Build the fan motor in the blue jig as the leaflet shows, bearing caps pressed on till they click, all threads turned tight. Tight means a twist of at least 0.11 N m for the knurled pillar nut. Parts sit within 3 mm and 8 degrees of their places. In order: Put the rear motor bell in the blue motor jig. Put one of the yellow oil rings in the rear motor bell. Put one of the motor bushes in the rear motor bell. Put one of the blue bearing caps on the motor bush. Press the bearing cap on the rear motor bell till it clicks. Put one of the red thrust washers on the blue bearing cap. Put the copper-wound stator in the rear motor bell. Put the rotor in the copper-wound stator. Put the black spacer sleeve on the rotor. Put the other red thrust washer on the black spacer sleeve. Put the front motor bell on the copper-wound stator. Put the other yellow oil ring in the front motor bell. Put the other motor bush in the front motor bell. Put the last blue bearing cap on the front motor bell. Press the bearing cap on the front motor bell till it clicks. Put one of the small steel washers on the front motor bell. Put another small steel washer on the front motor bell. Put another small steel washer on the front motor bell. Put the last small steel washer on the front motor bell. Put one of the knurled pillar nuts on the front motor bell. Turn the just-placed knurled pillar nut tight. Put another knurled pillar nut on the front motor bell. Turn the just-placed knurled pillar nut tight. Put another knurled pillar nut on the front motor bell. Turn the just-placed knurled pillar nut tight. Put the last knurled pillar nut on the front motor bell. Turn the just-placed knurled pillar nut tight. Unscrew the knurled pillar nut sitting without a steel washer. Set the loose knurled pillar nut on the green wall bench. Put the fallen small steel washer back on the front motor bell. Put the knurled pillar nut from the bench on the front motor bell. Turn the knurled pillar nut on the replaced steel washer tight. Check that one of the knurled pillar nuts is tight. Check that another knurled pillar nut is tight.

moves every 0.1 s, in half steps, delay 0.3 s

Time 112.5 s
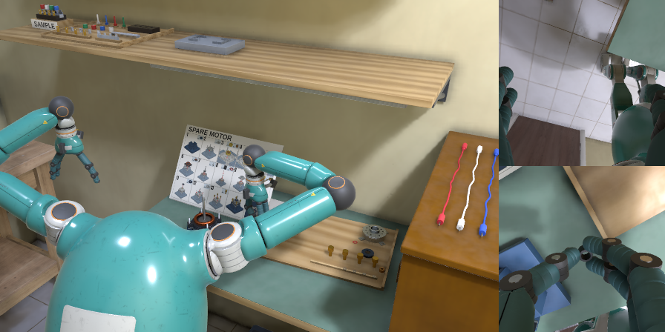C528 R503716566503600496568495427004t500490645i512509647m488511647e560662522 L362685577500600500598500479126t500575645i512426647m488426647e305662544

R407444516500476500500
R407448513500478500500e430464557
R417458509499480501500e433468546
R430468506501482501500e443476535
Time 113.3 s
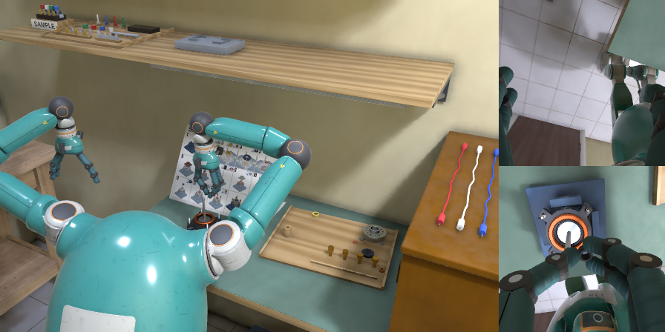C528 R467695571505600498587495452004t500490645i512509647m488511647e533649548 L362685577500600500598500479126t500575645i512426647m488426647e305662544

hold
hold
hold
R500504503
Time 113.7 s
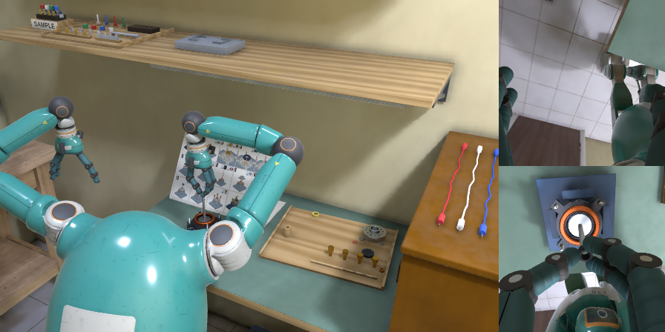C528 R464696572505600498588495453004t500490645i512509647m488511647e530649549 L362685577500600500598500479126t500575645i512426647m488426647e305662544

R500508503
R499510501t500503499i500496498m500496498
R500510500
R500510500
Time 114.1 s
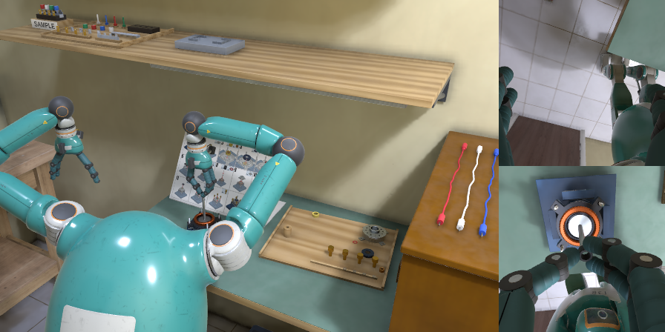C528 R464697572505600498588495453004t500490645i512509647m488511646e531650549 L362685577500600500598500479126t500575645i512426647m488426647e305662544

R500508500
R500508500
R500508500
R500506500
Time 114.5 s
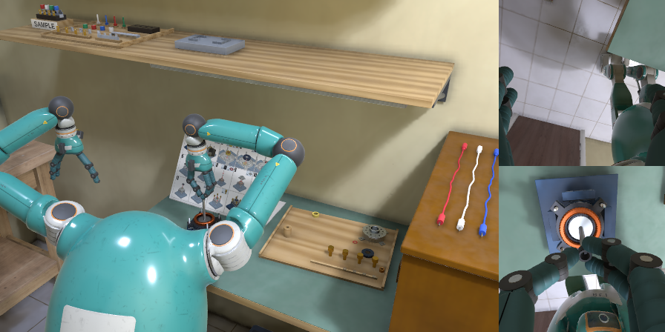C528 R464699572505600498588495453003t500489645i512509646m488510646e531650550 L362685577500600500598500479126t500575645i512426647m488426647e305662544

hold
hold
hold
R500516500
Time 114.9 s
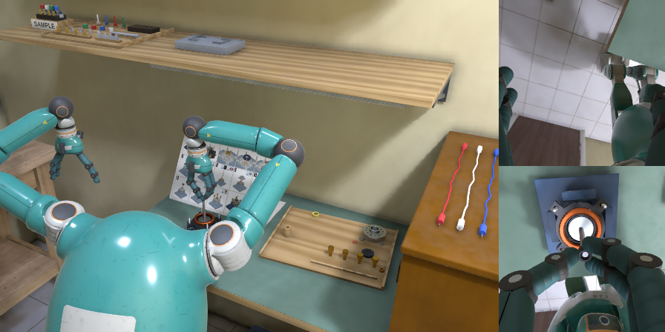C528 R464700572505600498588495453003t500489645i512509646m488510646e531651550 L362685577500600500598500479126t500575645i512426647m488426647e305662544

R500532500
R500540500
R500538500
R500538500
R500538500
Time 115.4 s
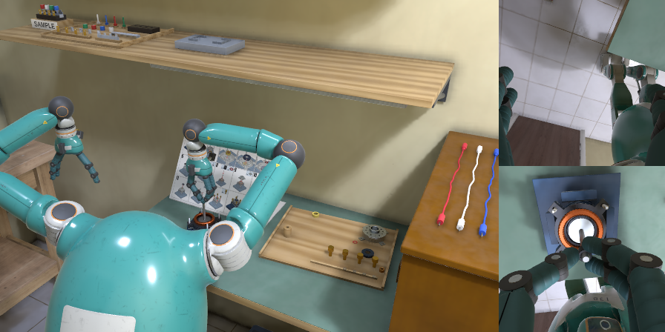C528 R464705572505600498588495453003t500489645i512509646m488510646e532654551 L362685577500600500598500479126t500575645i512426647m488426647e305662544

R501540501
R500538500e501510504
R500530500
R500520500i500498500m500498500
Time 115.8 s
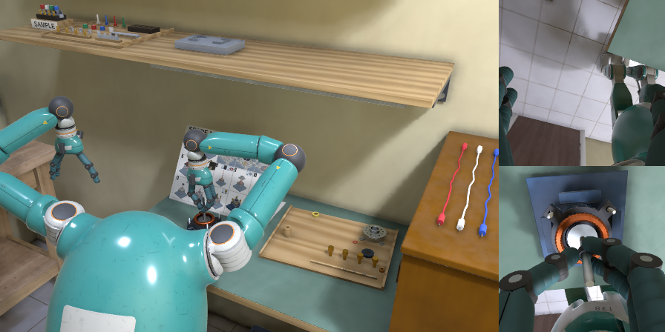C528 R464714572505600498588495453003t500489645i512508646m488510646e532658552 L362685577500600500598500479126t500575645i512426647m488426647e305662544

R500512500t500501500i500499500m500499500
Rt500499500i500501500m500501500
Rt500498500i500502499m500502499
Rt500498500
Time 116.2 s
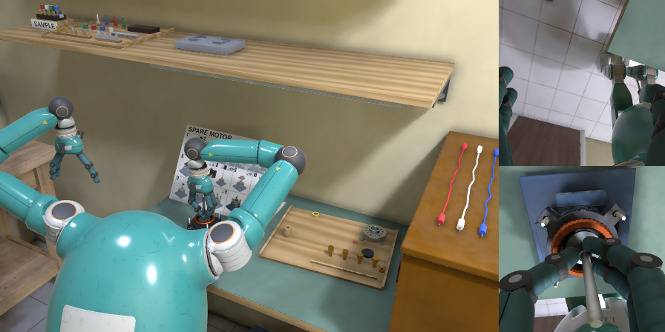C528 R464718572505600497588495453004t500489645i512509647m488511646e533659553 L362685577500600500598500479126t500575645i512426647m488426647e305662544

Rt500498500
Ri500501500m500501500
hold
hold
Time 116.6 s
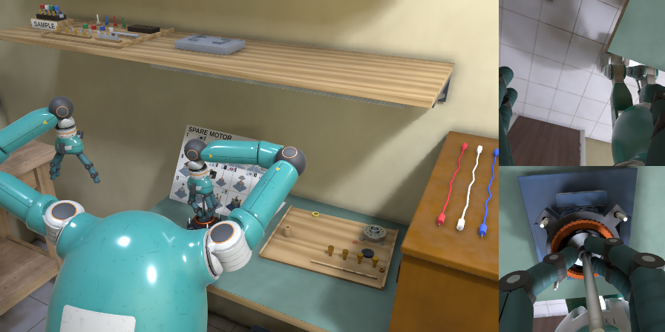C528 R464718572505600498588495453008t500487646i512511646m488513645e533659553 L362685577500600500598500479126t500575645i512426647m488426647e305662544

hold
R500478500
R500452500
R500432500i500502501m500499501
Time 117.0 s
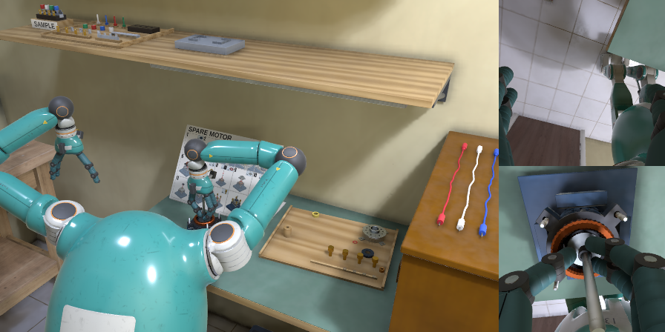C528 R464718572505600498588495453009t500486646i512511646m488513646e533659553 L362685577500600500598500479126t500575645i512426647m488426647e305662544

R500426497m500500501
R500436497
R500454500i500501500
R500476500
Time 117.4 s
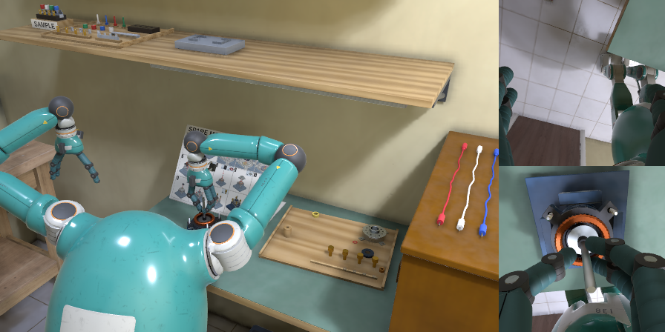C528 R464705572505600498588495453010t500486646i512512647m488513646e532654551 L362685577500600500598500479126t500575645i512426647m488426647e305662544

hold
hold
hold
Rt500496501i500503501m500503501
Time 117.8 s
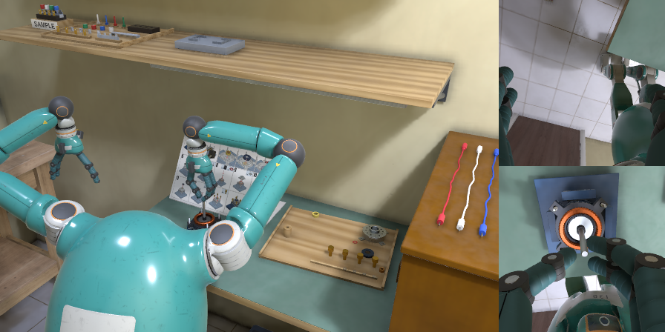C528 R464699572505600498588495453011t500486646i512513647m488513646e531651550 L362685577500600500598500479126t500575645i512426647m488426647e305662544

Rt500482505i500518505m500518505
Rt500465505i500539505m500539505
Rt500451500i500549500m500551500
Rt500457495i500543495m500543495
Rt500473494
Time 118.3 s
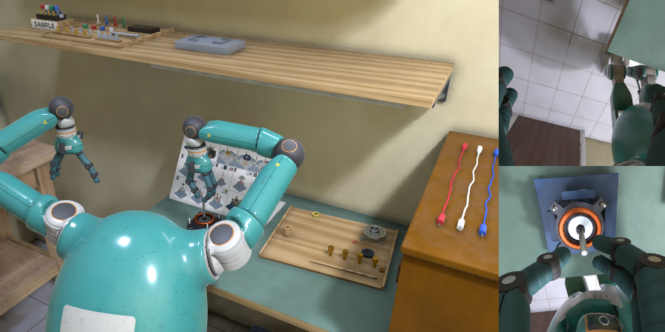C528 R464699572505600498588495453062t500461651i512539653m488539652e531651550 L362685577500600500598500479126t500575645i512426647m488426647e305662544

hold
hold
hold
Rt500499500
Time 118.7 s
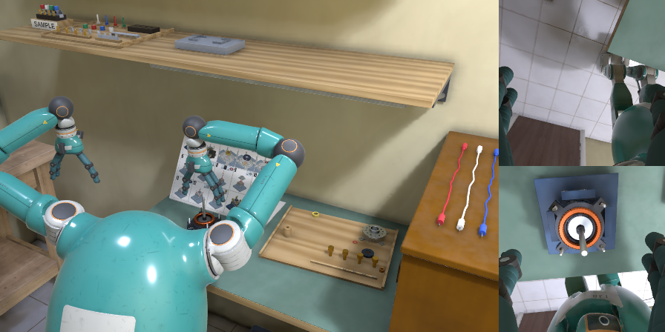C528 R464699572505600498588495453126t500427646i512572647m488572647e531651550 L362685577500600500598500479126t500575645i512426647m488426647e305662544

R511496501500504500500t500511500i500492500m500492500
R533488501500510500500t500513500i500489500m500488500
R561490499500518500500t500511499i500490499m500489499e545498463
R584504498501524501500t500507499i500490499m500490499e564508449
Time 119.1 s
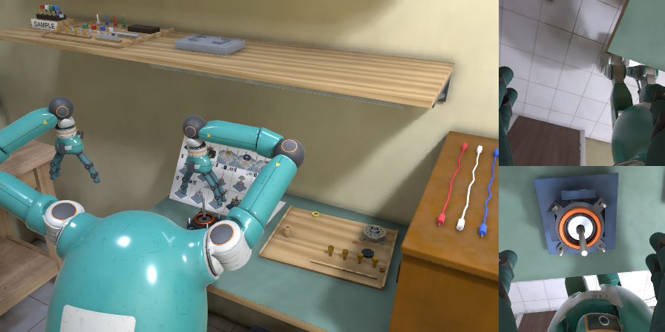C528 R466699572505600498587495451120t500432646i512568648m488568647e532651550 L362685577500600500598500479126t500575645i512426647m488426647e305662544

R602516498501530501500t500506500i500490500m500489500e576520438
R613522498500534500500t500505500i500488500m500488500e575524431
R618528500500534500500t500506500i500488500m500488500e570526425
R619532499500534500500t500507500i500489497m500488495
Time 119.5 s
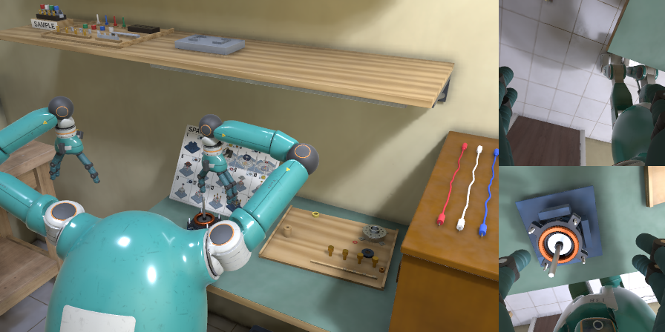C528 R485700571503600497576496435096t500442645i512555647m488554647e545653539 L362685577500600500598500479126t500575645i512426647m488426647e305662544

R619534499500536500500t500508500i500488492m500488490
R619536499500536500500t500508500i500487485m500487485
R616536499500534500500t500508496i500488487m500489489
R616538499501534499500t500509493i500490492m500490494
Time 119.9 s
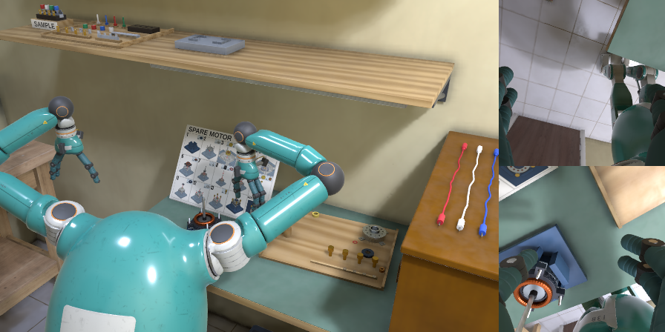C528 R510707571502600497556496417071t500450645i512539641m488537639e559659522 L362685577500600500598500479126t500575645i512426647m488426647e305662544

R615540497501536499500t500509489i500490497m500490498
R615540497501534499500t500512487i500494499m500494499
R616542499501534499500t500510491i500495500m500494500
R613544498501534499500t500508495i500496500
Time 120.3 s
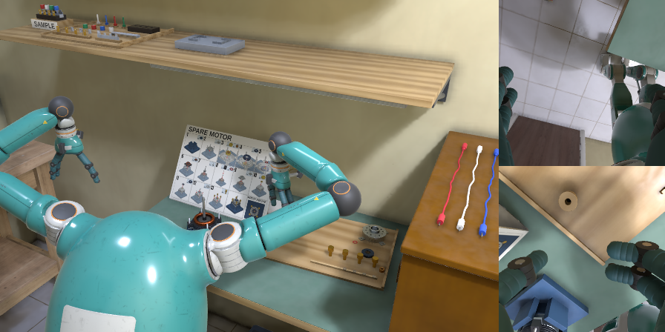C528 R532714571501600497536497407049t500461639i512527631m488526631e566665507 L362685577500600500598500479126t500575645i512426647m488426647e305662544

R613546498500534500500t500506499
R612546497501534499500t500506500
R608548498501532499500t500504500e502504490
R602548498501530499500t500504499i500499499m500498499
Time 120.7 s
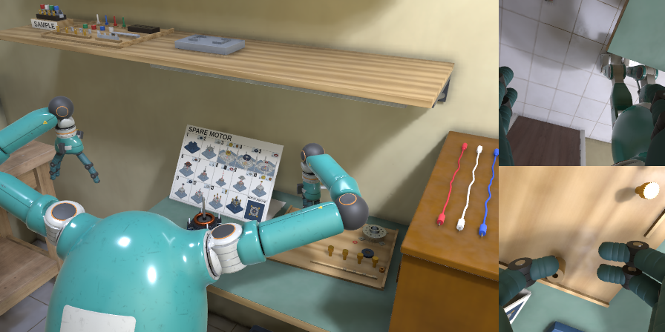C528 R560725571500600497508497400031t500473629i512521631m488520631e568668499 L362685577500600500598500479126t500575645i512426647m488426647e305662544

R588544500501526499500t500503500i500499500m500500499
R574544499501522499500t500501500m500499499
R555538499501518499500t500502499i500497499m500498499
R540536500501512499500t500501500i500500501m500501500
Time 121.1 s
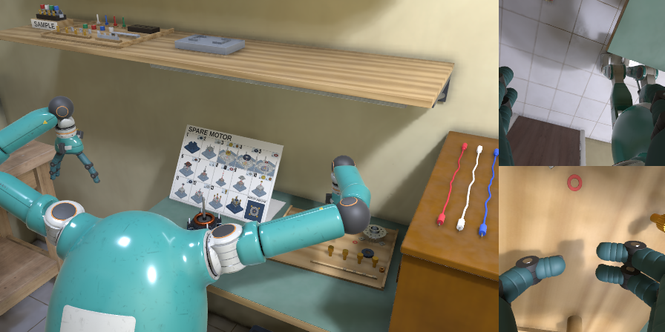C528 R580734571499600498488498401025t500478629i512520630m488519630e568670499 L362685577500600500598500479126t500575645i512426647m488426647e305662544

R521526500501506499500m500501501
R507512499t500500501i500501501
hold
R500500500
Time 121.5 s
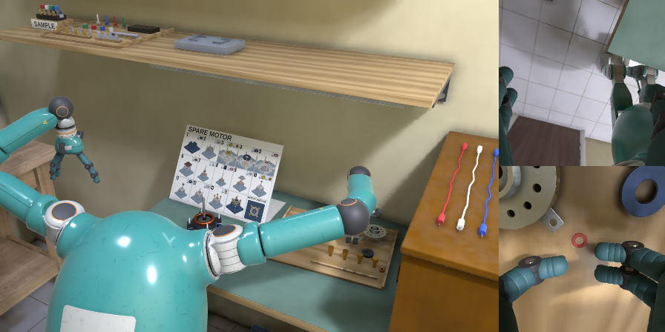C528 R589742570499600499478499402024t500479629i512519631m488519630e569672501 L362685577500600500598500479126t500575645i512426647m488426647e305662544

hold
R500502500
R503504500
R504508499
R501510499
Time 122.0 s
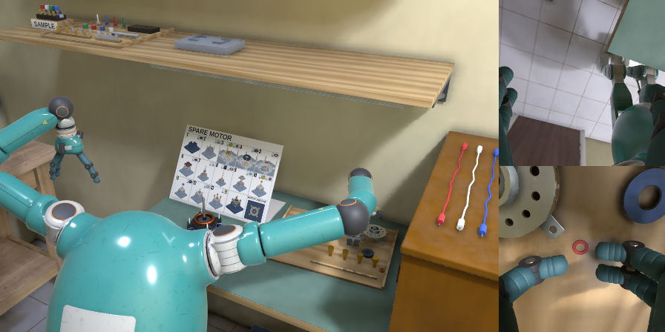C528 R589742570500600499478499402024t500479629i512520631m488520631e569672501 L362685577500600500598500479126t500575645i512426647m488426647e305662544

R500510500
R500510500
R500510500
R500500500
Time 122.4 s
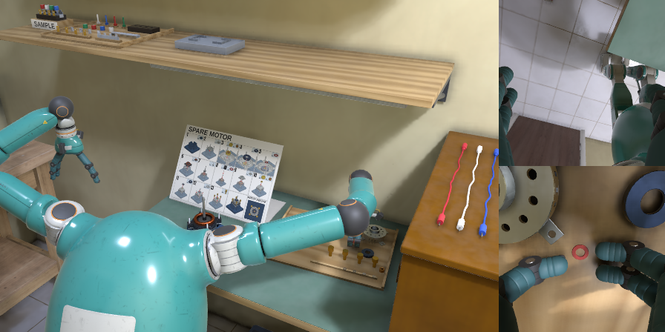C528 R590744570500600499478499402024t500479629i512520631m488520631e569672501 L362685577500600500598500479126t500575645i512426647m488426647e305662544

hold
hold
hold
hold
hold
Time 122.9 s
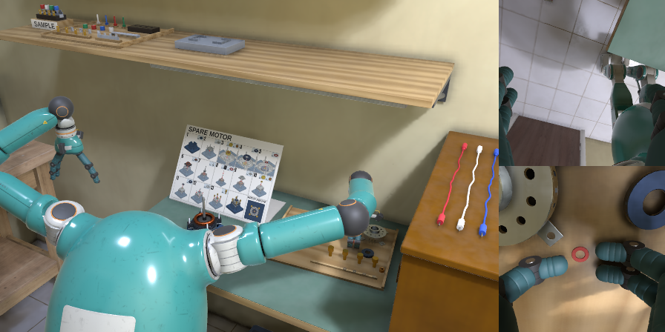C528 R590744570500600499478499402024t500479629i512520631m488520631e569672501 L362685577500600500598500479126t500575645i512426647m488426647e305662544

Rt500502501i500498500m500498500
Rt500505500i500495500m500495500
R500502500t500505500i500495500m500495500
Rt500504500i500495500m500495500
Rt500503500i500495500m500495500
Rt500503500i500495500m500495500
Rt500503500i500495500m500495500
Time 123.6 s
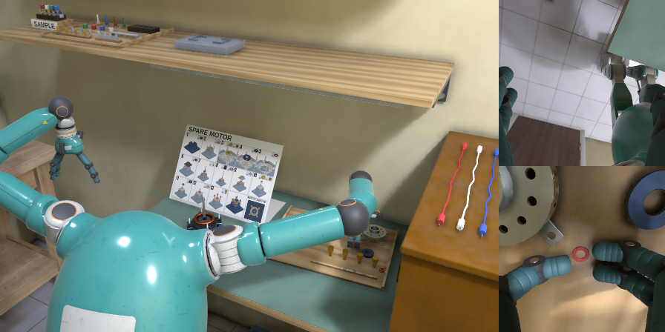C528 R590744570500600499478499402014t500484629i512515631m488515631e569672501 L362685577500600500598500479126t500575645i512426647m488426647e305662544

Rt500503500i500495500m500495500
R500504500t500499500i500499500m500495500
R500504500i500500499m500495500
Rt500502498i500497498m500500499
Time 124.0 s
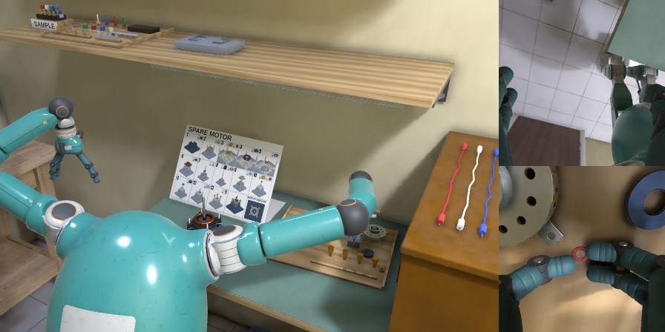C528 R590744570500600499478499402008t500486630i512511632m488509631e569672501 L362685577500600500598500479126t500575645i512426647m488426647e305662544

R500502500t500504498i500496498m500500498
hold
hold
hold
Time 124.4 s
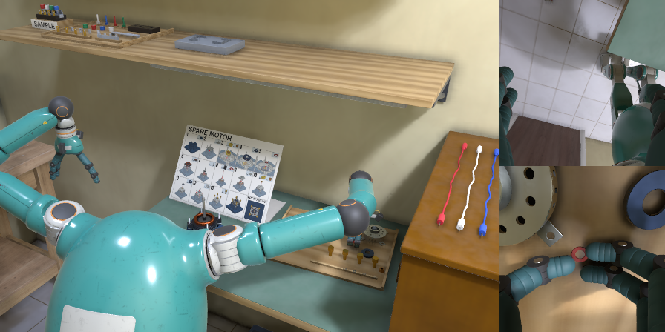C528 R590744570500600499478499402006t500485629i512511631m488506630e569672501 L362685577500600500598500479126t500575645i512426647m488426647e305662544

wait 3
R487482501500498500500
R472460501500492500500
R450450501500486500500
R431450500500480500500
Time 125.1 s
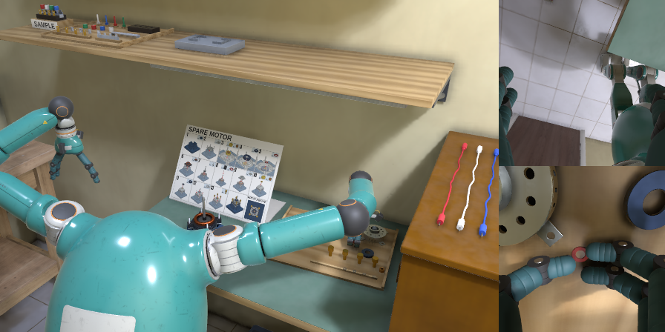C528 R588742570500600499480499402006t500486629i512512631m488506629e569672500 L362685577500600500598500479126t500575645i512426647m488426647e305662544

R409450500500472500500
R397448501499468501500
R389448502499466501500
R384450501499466501500
